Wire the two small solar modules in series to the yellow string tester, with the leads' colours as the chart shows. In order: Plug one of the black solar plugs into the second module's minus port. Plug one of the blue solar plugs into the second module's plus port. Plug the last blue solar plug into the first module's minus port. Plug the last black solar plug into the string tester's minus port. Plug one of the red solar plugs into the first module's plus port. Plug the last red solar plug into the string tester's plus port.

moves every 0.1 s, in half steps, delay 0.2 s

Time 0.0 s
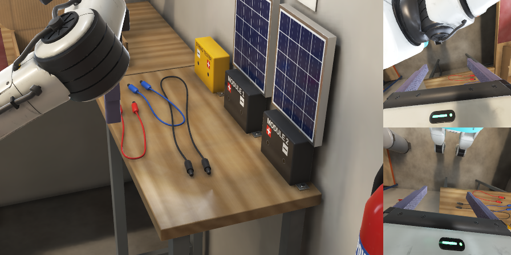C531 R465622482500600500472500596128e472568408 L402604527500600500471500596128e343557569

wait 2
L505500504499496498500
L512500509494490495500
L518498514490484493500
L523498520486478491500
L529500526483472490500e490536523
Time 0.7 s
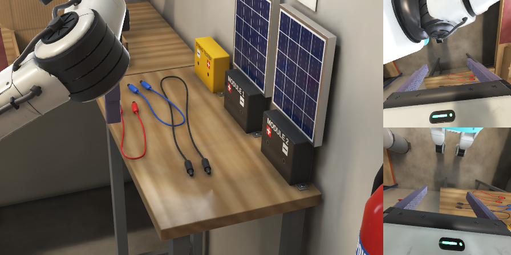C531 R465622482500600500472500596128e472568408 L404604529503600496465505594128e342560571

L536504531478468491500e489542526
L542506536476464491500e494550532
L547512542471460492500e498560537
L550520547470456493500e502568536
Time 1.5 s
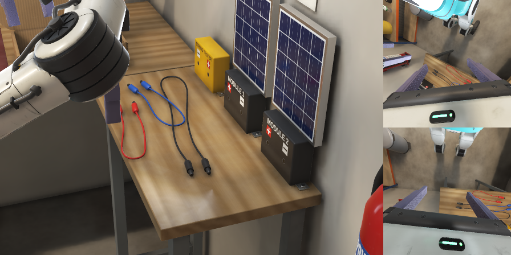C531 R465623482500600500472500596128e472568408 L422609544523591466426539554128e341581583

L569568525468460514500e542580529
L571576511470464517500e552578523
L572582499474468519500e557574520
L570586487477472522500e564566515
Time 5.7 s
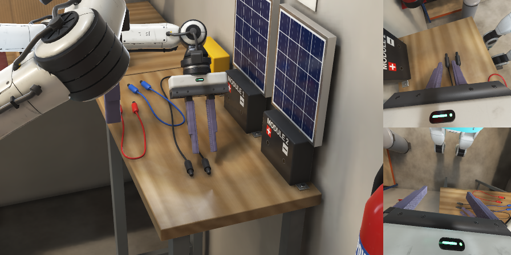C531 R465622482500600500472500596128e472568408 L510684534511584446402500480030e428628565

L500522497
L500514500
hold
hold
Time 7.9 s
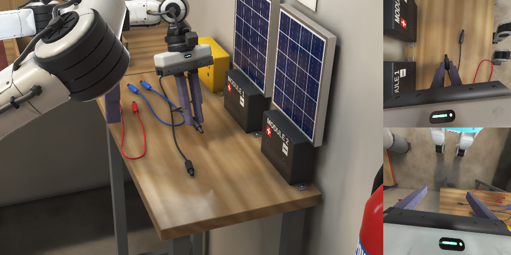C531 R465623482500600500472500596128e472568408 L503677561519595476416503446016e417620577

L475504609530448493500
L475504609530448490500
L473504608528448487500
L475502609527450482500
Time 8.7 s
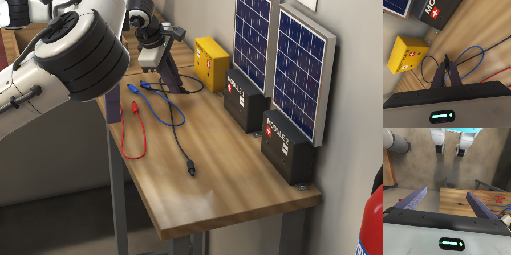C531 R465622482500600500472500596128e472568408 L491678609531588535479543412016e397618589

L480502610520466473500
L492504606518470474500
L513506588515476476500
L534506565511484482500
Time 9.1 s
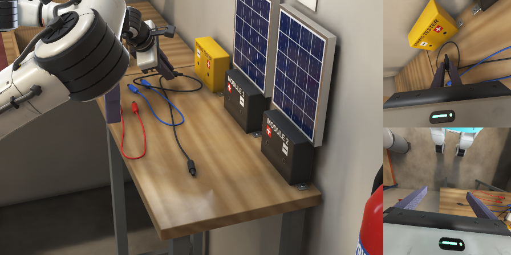C531 R465622482500600500472500596128e472568408 L486679635535573559517557420016e388621591

L538506541506492491500
L533504520
L523500508
L513500500
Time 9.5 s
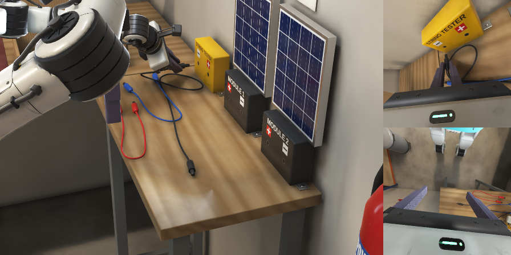C531 R466623482500600500472500596128e472567408 L492680645536567565528559424016e394624589

L506500498
hold
L500500500
hold
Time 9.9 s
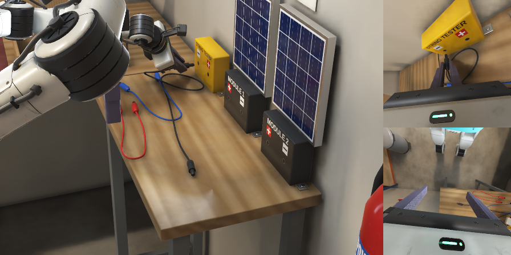C531 R465622482500600500472500596128e472567408 L495680646536567565528559424016e397624587

hold
hold
hold
hold
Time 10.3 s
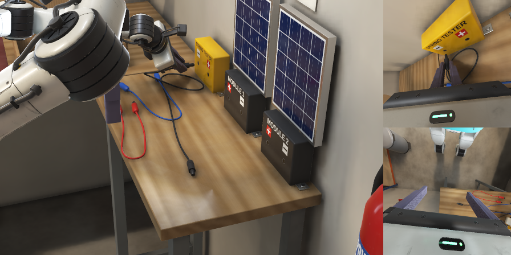C531 R465622482500600500472500596128e472567408 L495680646536567565528559424016e397624587

L508500504
L516498508502500499500
L519498508
L516498508
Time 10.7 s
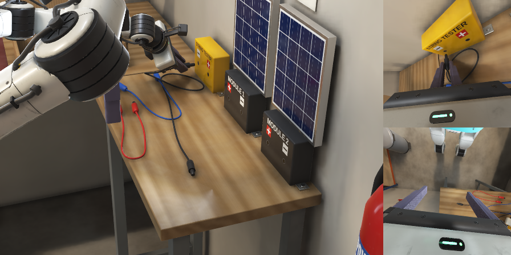C531 R465622482500600500472500596128e472567408 L496680647536567565528559424016e399625587

L515498506
L517494510
L524496509
L531496512
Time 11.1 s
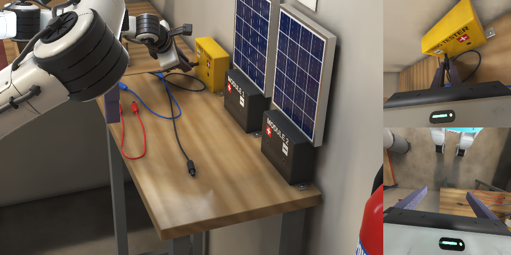C531 R465622482500600500472500596128e472567408 L498680647535568565528559424016e403625585

L536496515
L543496518
L551492514
L550488510
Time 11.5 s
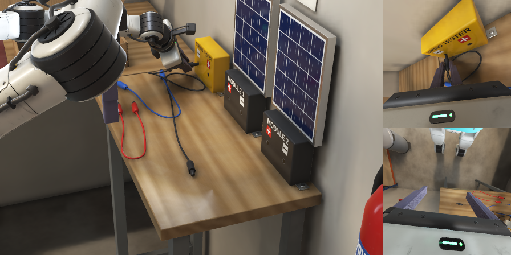C531 R465622482500600500472500596128e472568408 L499681649531569565527559424017e407625583

L549484506
hold
hold
L548482504
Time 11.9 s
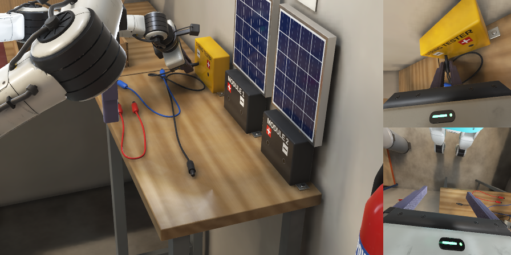C531 R465622482500600500472500596128e472567408 L499682649530570565527559424016e409625582

L546482505
hold
L545482504
L530488503503504490500
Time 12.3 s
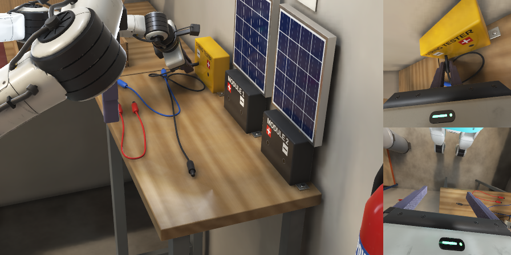C531 R465622482500600500472500596128e472567408 L499682650530570565527559424016e409625582

L507498500502500496500
L496500498502500499500
L488498501
L482500499e481492514
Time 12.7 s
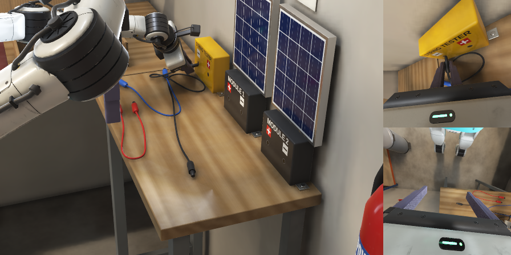C531 R466622482500600500472500596128e472567408 L500682649530570565527559424016e409625582

R498500501 L480500497
L488500497
hold
hold
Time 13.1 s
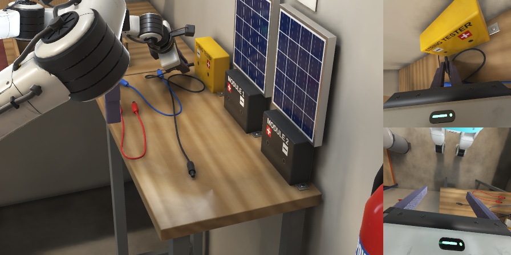C531 R465623482500600500472500596128e472568408 L496682649530569565527559424016e404624585

L502500499
hold
hold
hold
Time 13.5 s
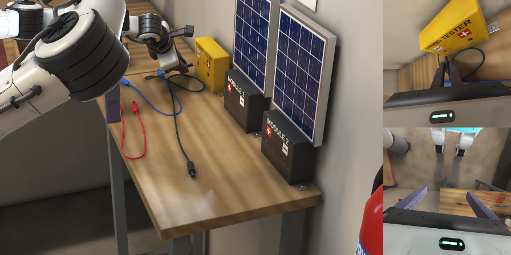C531 R465623482500600500472500596128e472568408 L496682648530570565527559424016e404624585

hold
hold
hold
L512490496501504494500
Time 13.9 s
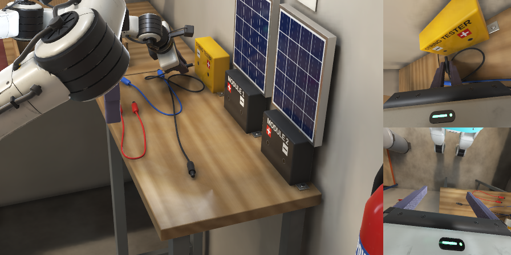C531 R465623482500600500472500596128e472568408 L496682648530569565527559424016e404624585

L521482492503506490500
L520486497501504492500
L517494502
R502500499 L516500505
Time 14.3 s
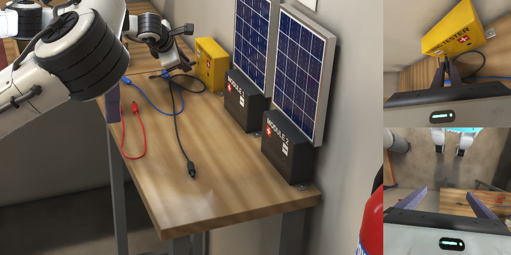C531 R465623482500600500472500596128e472568408 L499680647535567565528559424016e403624585

L516500505
L519492516
L525494514
L532492516
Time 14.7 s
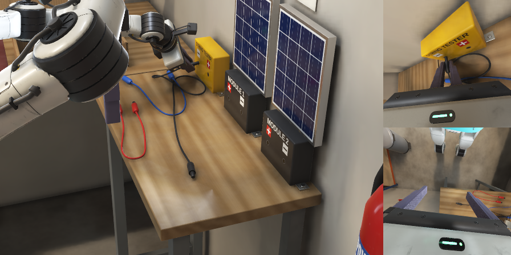C531 R465622482500600500472500596128e472568408 L500681648534569564527558423016e407624583

L538488514
L535490506
L528500504
hold
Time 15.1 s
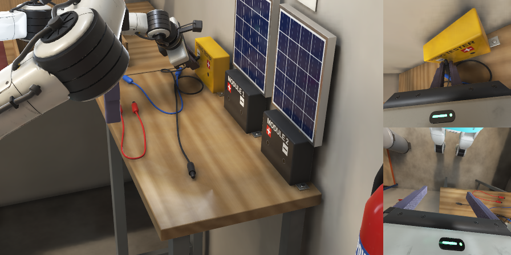C531 R465622482500600500472500596128e472568408 L503680650534568565528559424016e411624581

L528500504502504496500
hold
hold
hold
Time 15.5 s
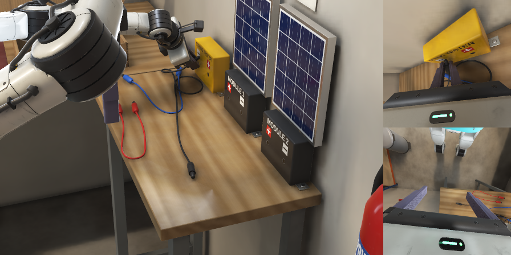C531 R465622482500600500472500596128e472568408 L503680650533569565528559424016e412624580

hold
L516500501500502497500
L503500500500500500500
L492500496
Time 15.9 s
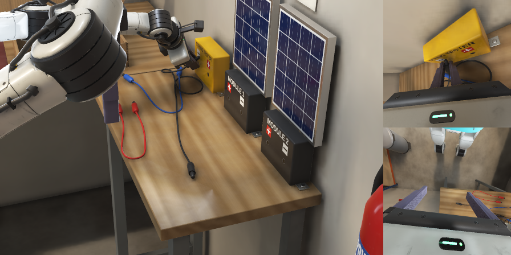C531 R465622482500600500472500596128e472568408 L503680650532569565528559424016e412623580

R500500500 L482500493
L474500492
L474500495
L483500498
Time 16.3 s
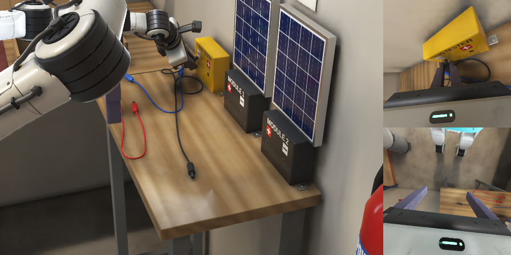C531 R466622482500600500472500596128e472568408 L501679649533568565528559424016e407623583

L493502498
L500502497
hold
hold
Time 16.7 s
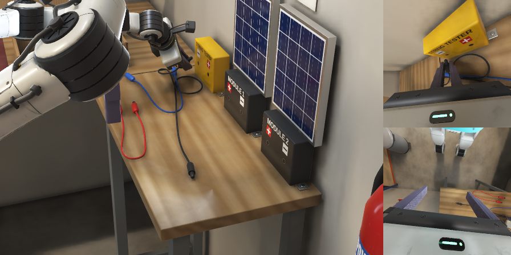C531 R465623482500600500472500596128e472568408 L498680648533569565528559424016e404623585

hold
hold
hold
hold
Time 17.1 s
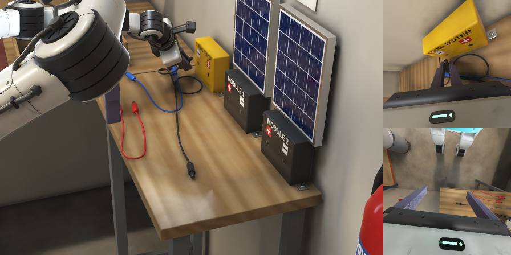C531 R465623482500600500472500596128e472568408 L498680648533569565528559424016e404623585

hold
hold
hold
hold
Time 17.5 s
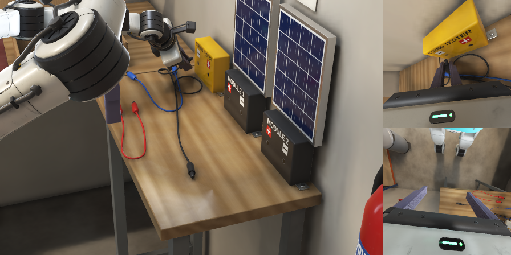C531 R465623482500600500472500596128e472568408 L498680648533569565528559424016e404623585

hold
hold
hold
hold
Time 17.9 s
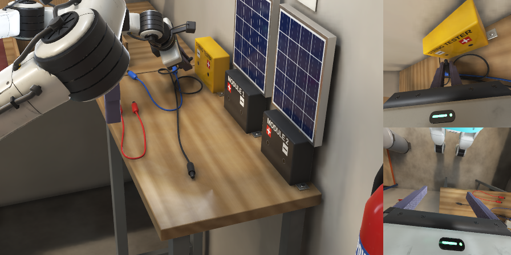C531 R465623482500600500472500596128e472568408 L498680648533569565528559424016e404623585

hold
hold
hold
hold
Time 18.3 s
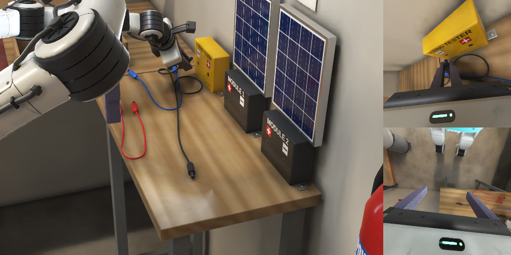C531 R465623482500600500472500596128e472568408 L498680648533569565528559424016e404623585

hold
hold
hold
hold
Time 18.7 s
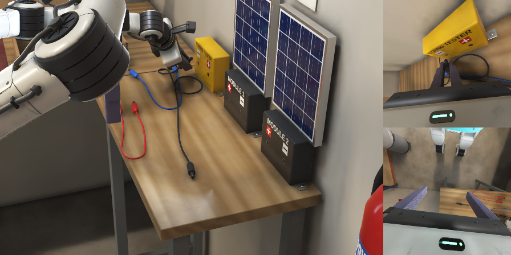C531 R465623482500600500472500596128e472568408 L498680648533569565528559424016e404623585

hold
hold
hold
hold
